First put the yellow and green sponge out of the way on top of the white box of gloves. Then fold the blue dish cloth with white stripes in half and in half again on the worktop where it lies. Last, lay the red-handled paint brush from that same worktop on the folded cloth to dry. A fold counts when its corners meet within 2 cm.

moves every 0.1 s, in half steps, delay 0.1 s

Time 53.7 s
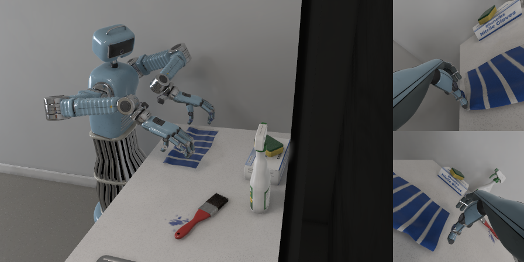C529 R467671521500600500594501466094t516534627i525644627m507644627r489645622l473648606e358628545 L489679594500600499400500507072t516456628i524367627m506367627r489366622l473363606e470624670

hold
L500512500501500504500
L500526500501500507500
L501528501500500506500
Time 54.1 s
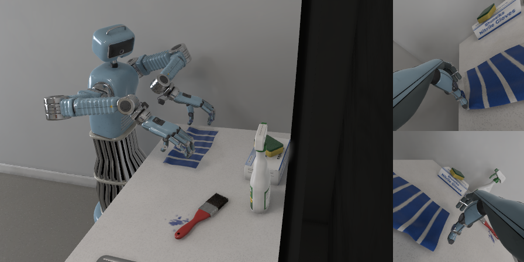C529 R467671521500600500594500466094t516534627i525644627m507644627r489645622l473648606e358628545 L489681594498600500400498507072t516456628i524367627m506367627r489366622l473363606e471624670

L500522503500500503500
L499518501e500504497
L500516500
L499512501
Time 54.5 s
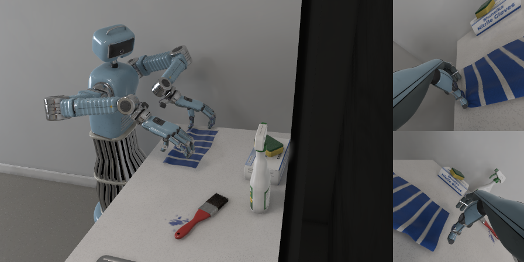C529 R467671522500600500594500466094t516534627i525644627m507644627r489645622l473648606e358629545 L489685594497600500400497507072t516456628i524367627m506367627r489366622l473363606e471627670

L499512501i501499501
hold
Li501499501m500499500
Lt500506499i501493501m500493500r500494500l500494500
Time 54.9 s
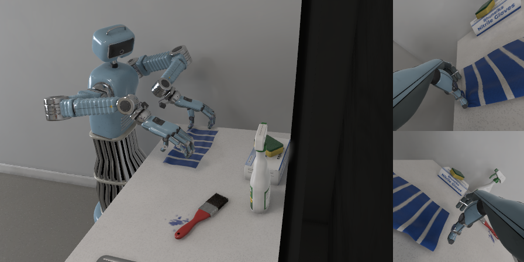C529 R467671522500600500594500466094t516534627i525644627m507644627r489645622l473648606e358629545 L489686594497600499400497507072t516456628i525367627m506367627r489366622l473363606e471627670

Lt500515500i501480500m500481500r500485500l500484500
L500512500501504501500t500525497i500478500m500480499l499483498
Lt501520496i500479498m500481498r500490500
L501510501501504504500t501518495i500488498m500485499r500494500l500499499
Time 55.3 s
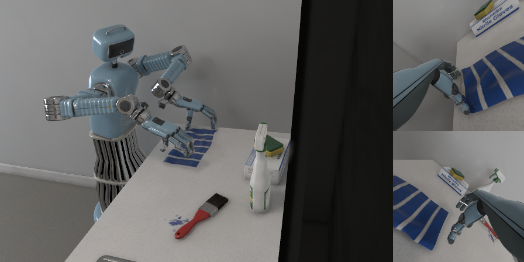C529 R467671521500600500594500466094t516534627i525644627m507644627r489645622l473648606e358629545 L489686594498600500400498508108t516473627i525346627m506349626r489352622l472346604e471627670

L501508501500504503500t500507498
L501508501500504503500t499497502i500499500m500495501
L501508501500504503500t499492503i499503501m500500501
L501506501500504503500i499505502m500503502l500501501
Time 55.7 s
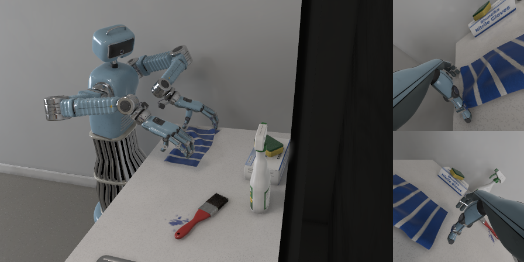C529 R467671521500600500594500466094t516534627i525644627m507644627r489645622l473648606e358629545 L489686594499600500401499511108t516481626i525338625m506338625r489347623l472346604e472627671

L501506501501504504500i499506502m501505502
L501506501501504504500m501505502r500503500
L500508500500506503500t500495501i500508503m501508502l500501501
L499508501t500490502i500511503m501510502
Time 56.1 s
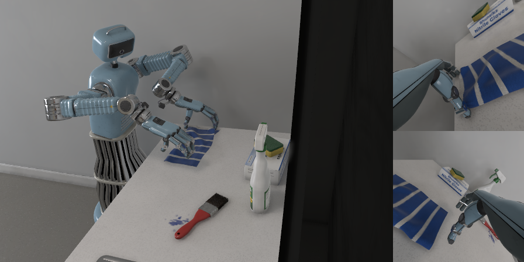C529 R468671522500600500594500466094t516534627i525644627m507644627r489645622l473648606e358629545 L490686594499600500401499513108t516476627i525342627m506340626r489349623l472347605e472627672

L497508500501504504500i500511503
L497508500501504504500t500492501i500512502m500510501r500503500l500502501
L499510501501504504500t500495500i500508502r500505500l500505500
R503500500 L499510501t500498499i500506500r500505500l500505500
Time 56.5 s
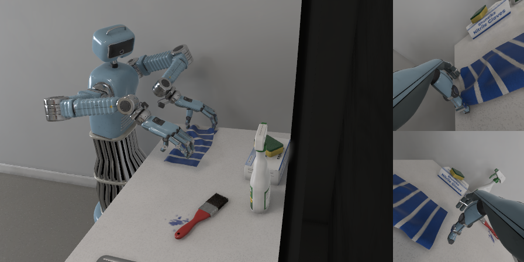C529 R467671521500600500594500466094t516534627i525644627m507644627r489645622l473648606e358629545 L490686594500600500401500516099t516467628i524351628m507351627r489352623l472349607e473627673

Lr500504500l500504499
Lt500501499i500503500r500503500
R500500500 Ll500502500
Lt500501500r500502500
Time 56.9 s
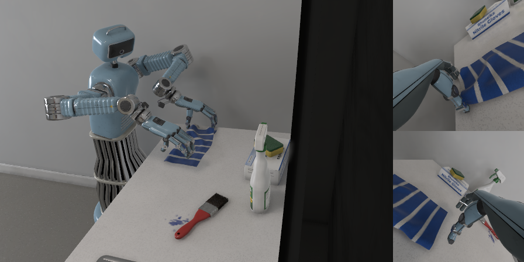C529 R467671521499600500594500466094t516534627i525644627m507644627r489645622l473648606e358628545 L490686594499600500401499517098t516467629i524353627m507353627r489357622l473354606e473627673

Lr500502500l500502500
L497508503
L497500506
L498488507t500501500
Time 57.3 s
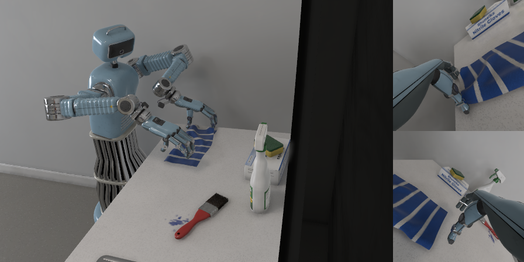C529 R467671521500600500594500466094t516534627i525644627m507644627r489645622l473648606e358629545 L489686594499600500401499517098t516467628i524353627m507352627r489359622l473357606e473627673

L500472508
R499498501 L501462507
L501462504t500502500i500495500m500496500r500491500l500495501
L504466502t500508498i500493500m500494500l499486495
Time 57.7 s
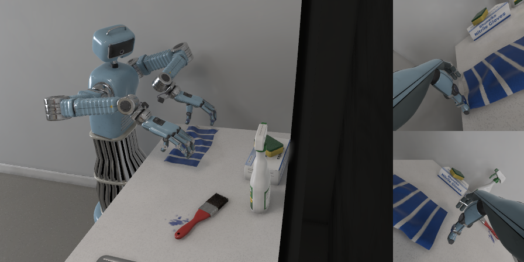C529 R467671521500600500594500466094t516534627i525644627m507644627r489645622l473648606e358629545 L489680596498600500401498517097t516468628i524354628m507353628r489359622l473357606e473624675

L503480500r500491500l500490498
Lr500495500l500495498
Ll501502502
L499500501l500501501
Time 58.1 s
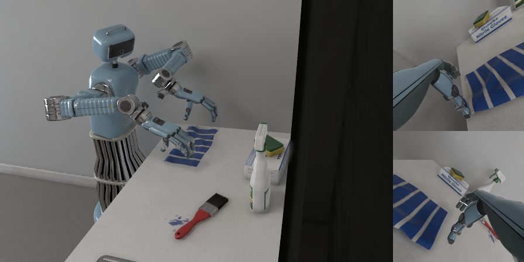C529 R468671521500600500594500466094t516534627i525644627m507644627r489645622l473648606e358629545 L490676596498600500401498517108t516475627i524348628m507348628r489348623l472345603e472622675

hold
R497494491 Lt501499500
R491484473496502498500
R483472447493502498500
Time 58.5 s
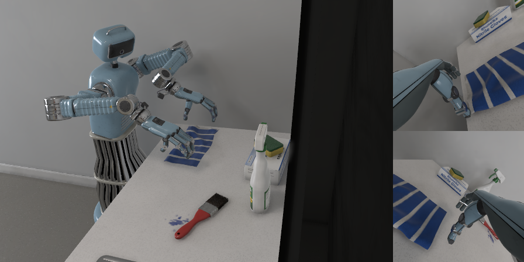C529 R467670520500600500594500466094t516534627i525644627m507644627r489645622l473648606e358629545 L490676596498600500401498517108t516475627i524348628m507348628r489347623l472345604e472622676

R473464424490502498500e497526491
R462460410490502501500e502538487
R455470405493500501500e506546486
R453484409497494503500e513552488
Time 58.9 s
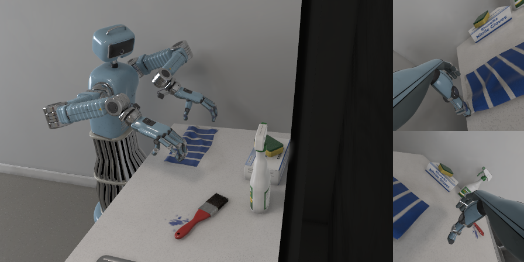C529 R460662502500600493594497465094t516534627i525644627m507644627r489645622l473648606e357635543 L490676596498600500401498517108t516474627i524348628m507348628r489347623l472345604e472622676

R454502422500488503500e527552485
R465518442504482504500e536548488 Le497496500
R478530463504478504500e546544490 Le497492500
R492530483506474503500e550538494
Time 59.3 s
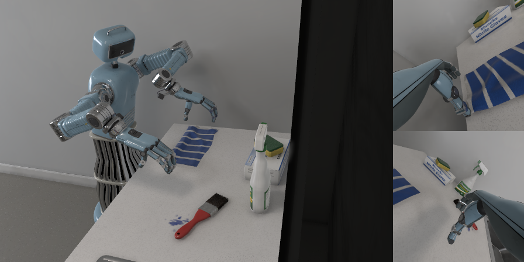C529 R452664487499600495597500475094t516534627i525644627m507644627r489645622l473648606e362646540 L490677596498600500401498517108t516474627i524348628m507348628r489347623l472345604e472622675

R501532499507474502500
R508526506506476500500
R508520509503482500500
R505510509501490499500
